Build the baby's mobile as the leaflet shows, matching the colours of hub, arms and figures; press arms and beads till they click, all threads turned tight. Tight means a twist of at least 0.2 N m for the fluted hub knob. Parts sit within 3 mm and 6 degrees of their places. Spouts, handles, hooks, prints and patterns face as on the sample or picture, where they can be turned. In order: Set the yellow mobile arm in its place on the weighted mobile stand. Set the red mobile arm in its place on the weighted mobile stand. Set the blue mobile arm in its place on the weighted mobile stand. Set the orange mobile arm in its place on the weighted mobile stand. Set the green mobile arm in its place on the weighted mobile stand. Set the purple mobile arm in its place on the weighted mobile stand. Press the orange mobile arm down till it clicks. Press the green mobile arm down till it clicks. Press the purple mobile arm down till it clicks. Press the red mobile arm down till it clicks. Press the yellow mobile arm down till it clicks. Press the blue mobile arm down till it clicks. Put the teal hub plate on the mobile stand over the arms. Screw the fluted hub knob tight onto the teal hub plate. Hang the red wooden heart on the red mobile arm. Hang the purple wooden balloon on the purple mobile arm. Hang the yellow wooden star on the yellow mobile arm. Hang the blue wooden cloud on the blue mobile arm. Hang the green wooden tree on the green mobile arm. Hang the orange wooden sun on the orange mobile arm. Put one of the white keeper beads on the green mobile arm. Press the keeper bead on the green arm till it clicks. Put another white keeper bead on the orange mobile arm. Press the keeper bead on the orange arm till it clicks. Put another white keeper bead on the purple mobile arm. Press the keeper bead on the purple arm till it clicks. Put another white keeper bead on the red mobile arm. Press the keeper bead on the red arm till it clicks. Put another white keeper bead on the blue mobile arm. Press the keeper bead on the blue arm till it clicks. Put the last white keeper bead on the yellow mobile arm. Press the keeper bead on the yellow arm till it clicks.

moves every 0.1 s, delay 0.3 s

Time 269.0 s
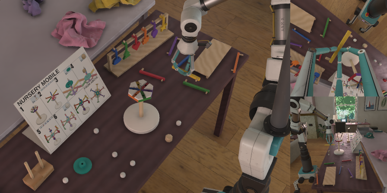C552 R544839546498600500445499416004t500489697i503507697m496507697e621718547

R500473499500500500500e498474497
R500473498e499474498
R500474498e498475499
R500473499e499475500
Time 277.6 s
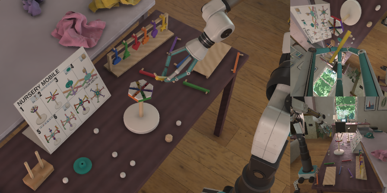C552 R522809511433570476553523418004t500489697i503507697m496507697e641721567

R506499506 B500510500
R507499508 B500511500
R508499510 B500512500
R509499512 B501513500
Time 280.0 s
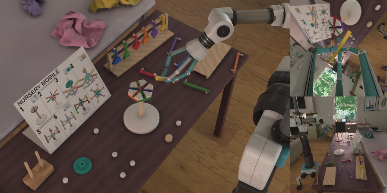C552 R522809511433570476553523418004t500489697i503507697m496507697e658761540

hold
R500492498
R500486498501499501500
R498483496503496506500
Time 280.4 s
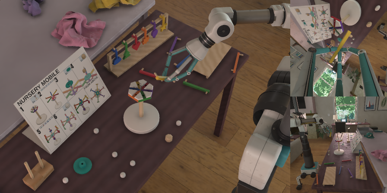C552 R522809511433570476553523418004t500489697i503507697m496507697e658762540

R495488494506491511500
R492501491511486519500
R490514490515483525500
R488522488518482529500
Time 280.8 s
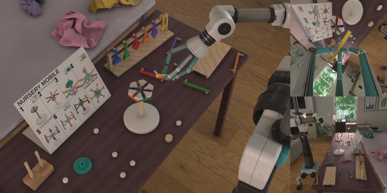C552 R521805511431568476554526420004t500489697i503507697m496507697e658762540

R488525488519483530500
R487526488521485531500
R486526487522487531500
R486527487523489532500
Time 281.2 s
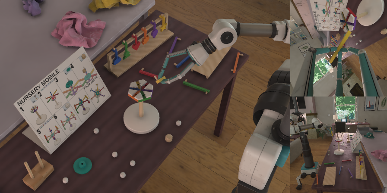C552 R517809508419552471557554438004t500489697i503507697m496507697e663778535

R486526487524491532500
R486527487524493532500
R486527487524495531500
R487530488520497527500
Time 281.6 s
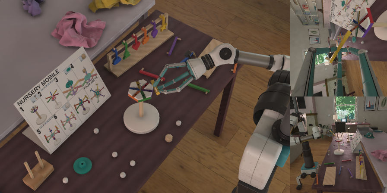C552 R512816504409528468539585464004t500489697i503507697m496507697e664809518

R490533490516499521500
R494529493510500513500
R498522496506500506500
R500513499
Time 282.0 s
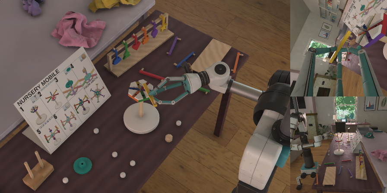C552 R508823501406507467512598487004t500489697i503507697m496507697e656836489

hold
hold
R500499499
hold
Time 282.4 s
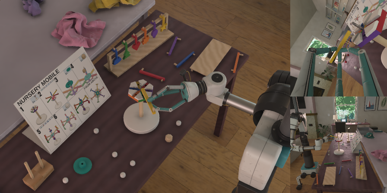C552 R506832499406499467501600496004t500489697i503507697m496507697e651843477

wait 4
R500498500
hold
hold
hold
R500505498
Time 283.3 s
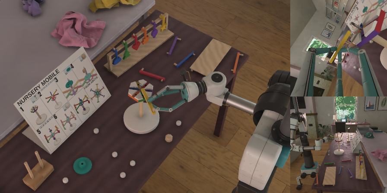C552 R506832500406500467501600496004t500489697i503507697m496507697e650843478

R499510498501500500500
R499512498
R500510498
R501507499
R501506499
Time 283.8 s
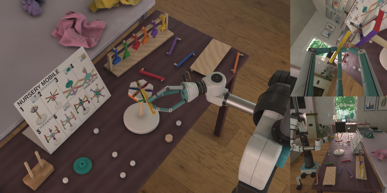C552 R506834500406500467501600496004t500489697i503507697m496507697e650843477

R500507499501501500500
R500508499502501500500
R500506499
hold
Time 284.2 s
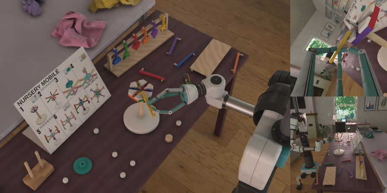C552 R506837500406500467501600497004t500489697i503507697m496507697e649844476

hold
hold
Rt500525489i472480483m528480483
R500499499t500509497i490493496m510493496
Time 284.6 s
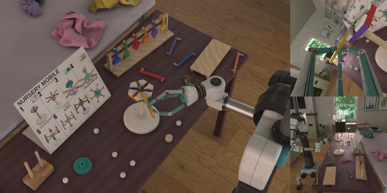C552 R506839500405500468501600498004t500489697i503507697m496507697e649844474

Rt500499500i501500500m499500500
Rt500499500i501501500m499501500
Rt500499500i501501500m499501500
Rt500499500i501501500m499501500
Rt500494500i507502500m493502500
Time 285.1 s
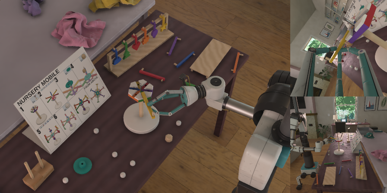C552 R506840500405500468501600498008t500487698i505508697m495508697e649844474

Rt500488501i512504501m488504501
Rt500491502i512503502m488503502
Rt500496501i508502501m492502501
Ri504500501m496500501
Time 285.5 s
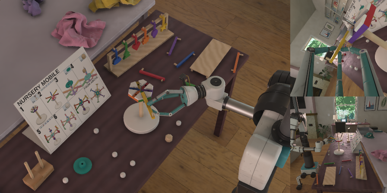C552 R506840500405500468501600498017t500482698i509510697m490510697e649844474

Rt500501500
hold
Ri501500500m499500500
hold
hold
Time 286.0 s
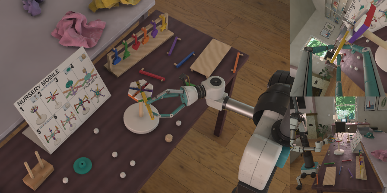C552 R506840500405500468501600498034t500476699i520512699m480512699e649844474

R501502499
R503504500
R509504502
R516501504
R522499506
R524498506t500498500i502501500m498501500
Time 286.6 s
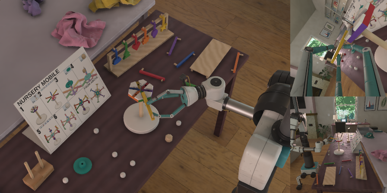C552 R506841500405500468501600498035t500476699i521512699m479512699e649844474

R522495505503500495500
R519491501506500488500t500498500
R510484495510501479500e534465550
R501478489513501472500e526455572
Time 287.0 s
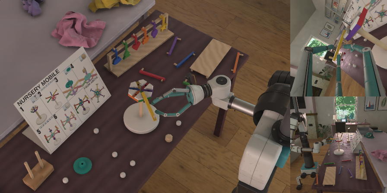C552 R513841503405501468501600498038t500475699i522513699m478513699e653842473

R494474484515501468500e509448590
R490473482516502467500e482455590
R490476483515503468500
R491479488513504471500e448464576
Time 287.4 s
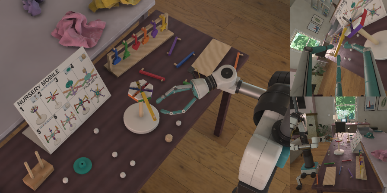C552 R517838502408523469522597507040t500474699i523513699m477513699e664833487

R492482491512504474500e440469565
R493484492511503477500e433477551
R493484490510502478500
R493484489510502477500
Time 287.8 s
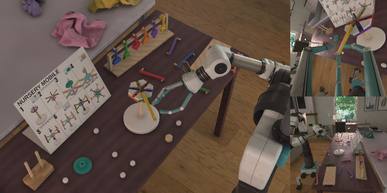C552 R514832496425562479558578523040t500474699i523513699m477513699e654819516

R492483488511502477500
R491483488511502477500
R491483488511501477500
R492483487511501477500e415474502
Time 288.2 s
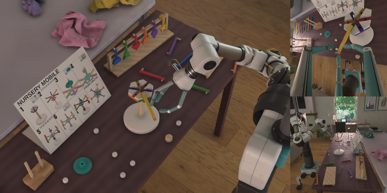C552 R513829494441580488575560529040t500474699i523513699m477513699e629813531

R492484486511501477500e425452509
R492491488511501477500e437437513
R491503491511502477500e447434511
R492514495510502481500e462447506
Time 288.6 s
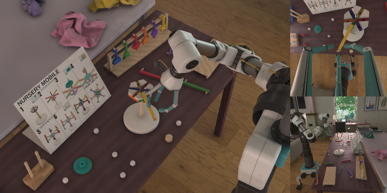C552 R511825491467594501589531533040t500474699i523513699m477513699e596808534

R494519498506501488500e482465505
R498516500e497479505
R501509500
R501503500500500500500
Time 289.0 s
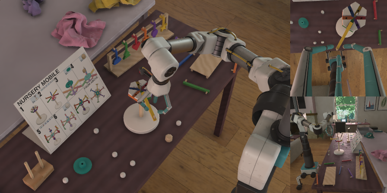C552 R510827489492599514594503534040t500474699i523513699m477513699e576788537

hold
hold
hold
R501506500500499500500e506496504
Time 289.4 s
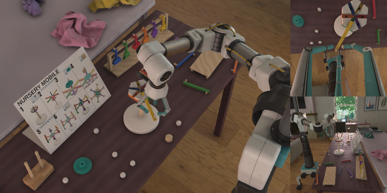C552 R510830490495599515594500534040t500474699i523513699m477513699e574783538

R501513501500497499500e508492506
R502520503500497498500e510490508
R501523503499497499500e511492507
R501522502e511496506
R500518501e508500503
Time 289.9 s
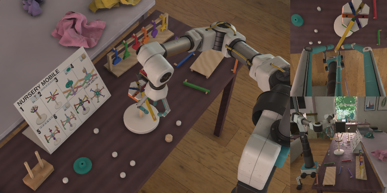C552 R510833490495599515594500535040t500474699i523513699m477513699e575782539

R500511500
R500505499500500500500
hold
Rt500502500i498499500m502498500
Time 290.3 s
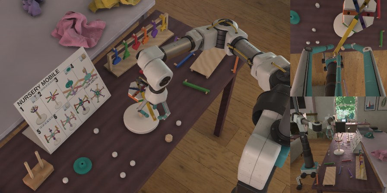C552 R510840491496599514593499537040t500474699i523513699m477513699e578780540

Rt500508500i493496500m507496500
Rt500511500i490494500m510494500
Rt500511500i490494500m510494500
Rt500504499i495497498m505497498
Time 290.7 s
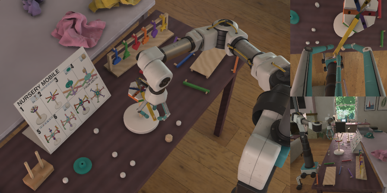C552 R510841491496599514593499537039t500474699i523513699m477513699e578780541

Rt500515494i481489491m519489491
Rt500529487i466480481m534480481
Rt500536483i460475476m540475476
Ri468476480m532476480
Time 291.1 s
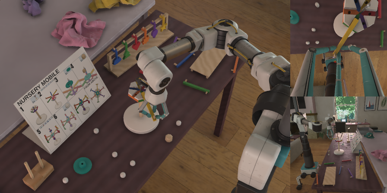C552 R510841491496599514593499537016t500484699i512507699m488507699e578780540

Ri465476478m534476478
hold
hold
R500491498m534475478e500489503
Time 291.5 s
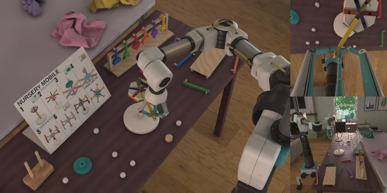C552 R510841491496599514593499537006t500487697i504507696m497507695e578780540

R500483500500502500500e500480505
R501476506499509501500e505479507
R501474514499519502500e510484508
R501479523498530503500
R501484529497537504500
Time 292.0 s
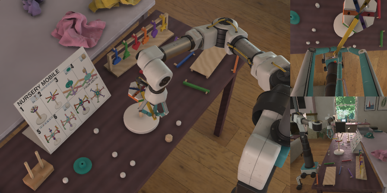C552 R510839491496599514593499537006t500487697i504507696m497507696e577777541

R501487532497541504500
R502489533497543504500
R501489533498543504500
R501490532498543504500
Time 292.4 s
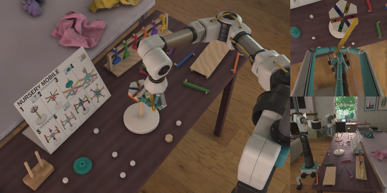C552 R510832498496599513600503508006t500487697i504507696m497507696e581773543

R501489533498543504500
R501490532498544504500
R499490532498544504500
R497491531498544503500
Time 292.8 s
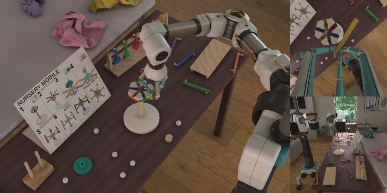C552 R510829508497599511593506465006t500487697i504507696m497507696e588772546

R493491530498543503500
R490493529498543503500
R487494528499543503500
R484495526499544503500
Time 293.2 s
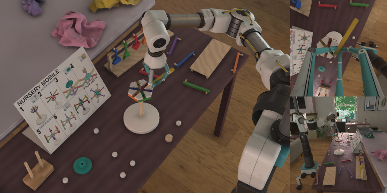C552 R511826520498600509563508423006t500487697i504507696m497507696e592772547

R481496525499544502500
R478497524499544502500
R476498523499543502500
R475498523499543502500
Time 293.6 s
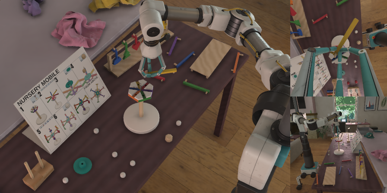C552 R507824531499600507511507401006t500487697i504507696m497507696e591772547

R475498523499544502500
R474499523499544502500
R474499523500544501500
R475500522500542501500
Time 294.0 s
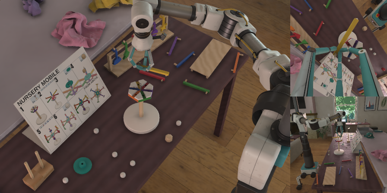C552 R500824539501600505466505406006t500487697i504507696m497507696e584772545

R478506519500538501500
R482514516500532501500
R489518510500521501500
R494517505
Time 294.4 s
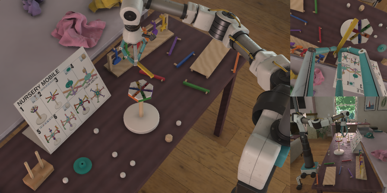C552 R490824548502600503420503440006t500487697i504507696m497507696e576771542

R499511500501504501500
R500506498
hold
hold
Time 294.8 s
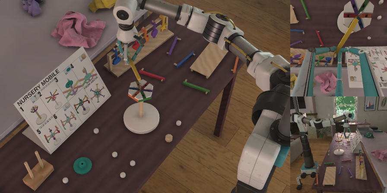C552 R485829553502600502406503466006t500487697i504507696m497507696e571772539

hold
hold
R501503498499500500500
R502508498
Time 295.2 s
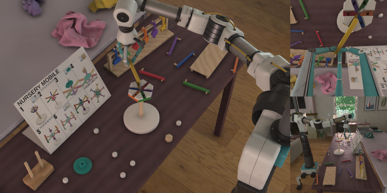C552 R485831553502600503406502467006t500487697i504507696m497507696e571773539

R502512498
R502511498
R501510498499500499500
R500509499498500499500
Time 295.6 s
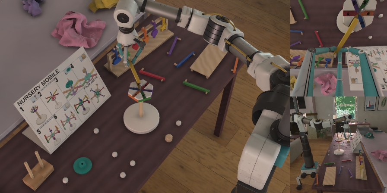C552 R485832553502600502406502467006t500487697i504507696m497507696e571774539

R500507499
hold
hold
hold
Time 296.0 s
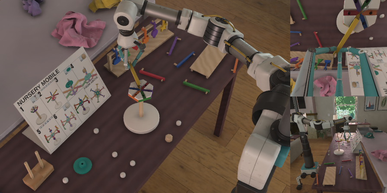C552 R485837553503600500406502467006t500487697i504507696m497507696e571776539

R500499498
R500499498500499500500t500526489i473481485m526481485
Rt500509497i491493496m509493496
R500498498t500499500i501500500m499500500
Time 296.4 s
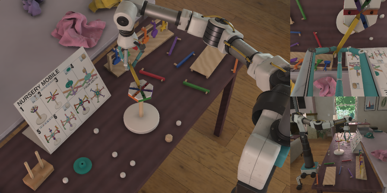C552 R485838553503600500406502467006t500487697i504507696m497507696e571776538

Rt500499500i501501500m499501500
Rt500499500i501501500m499501500
Rt500499500i501501500m499501500
Rt500494500i507503500m493503500
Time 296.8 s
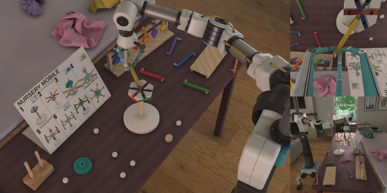C552 R485838553503600500406502466008t500486698i505508696m496508696e571776538

Rt500490501i511503502m489503502
Rt500493501i511502502m488502502
Rt500498501i508501502m492501502
Rm495501501
Rt500500501i503501501
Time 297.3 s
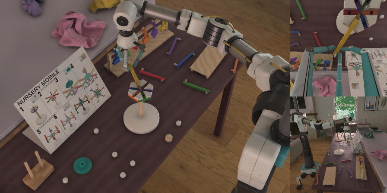C552 R485838553503600500406502466019t500481698i510510697m491510696e571776538

hold
hold
R500492499m499500501
R500486499
R500479498
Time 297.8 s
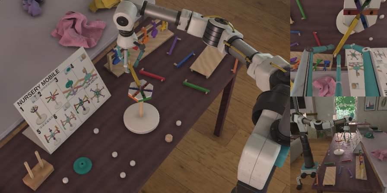C552 R485838553503600500406502466035t500476700i521512699m480512699e571776538

R501476499500499500500
R504474504500497500500
R508477511500494500500t500501500i500499500m501499500
R517490523500488500500t500506498i495496498m506496498
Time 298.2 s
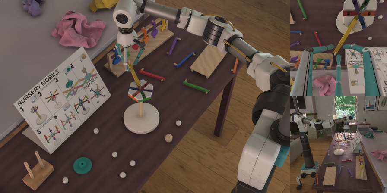C552 R485833553503600500406502466036t500476700i521513699m478513700e571775538

R524508533501482500500t500501500i499499500m501499500
R527529537501478500500
R526543535500476500500m498501501
R524550532500475500500
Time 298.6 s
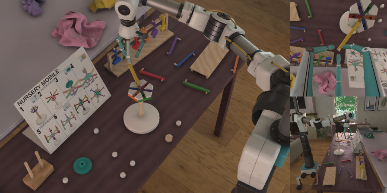C552 R488828558502600500410502457029t500479699i518510698m482510699e572771540

R523553531501475500500
R522554530501475500500
R522554530501476500500
R522555529501476500500
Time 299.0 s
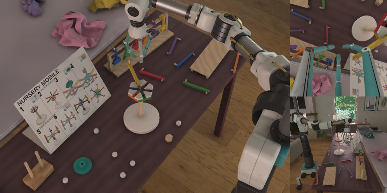C552 R497842570502600500425502434032t500477700i519511699m480511700e580775543

R520555527501478500500
R516551520501483500500
R511546513501489500500
R506536506501494500500
